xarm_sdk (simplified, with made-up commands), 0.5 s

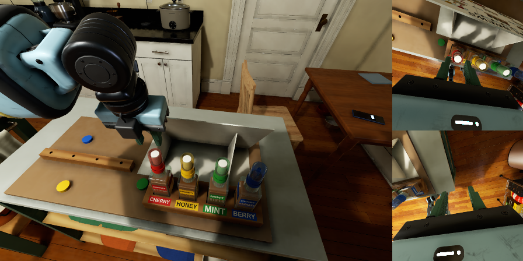R 360 -442 322, 0 0 -100, -17 -98 0, 49. L 419 102 292, 20 -3 -98, -11 -99 1, 33. Base. Head -1 45. Camera 165 -1 574, 71 -1 -71, -2 -100 0
right.set_servo_cartesian([360.1, -442.4, 321.6, 179.9, 0.1, -10.0])
right.set_gripper_position(376)
left.set_servo_cartesian([418.8, 101.7, 291.9, 179.5, -11.7, -6.2])
left.set_gripper_position(253)
base.move(0.0, 0.0, 0.0)
head.move(-0.9, 45.0)

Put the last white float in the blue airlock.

right.set_servo_cartesian([360.0, -442.3, 321.3, 179.9, 0.1, -10.0])
left.set_servo_cartesian([421.4, 115.5, 319.8, 180.2, -0.6, 7.4])
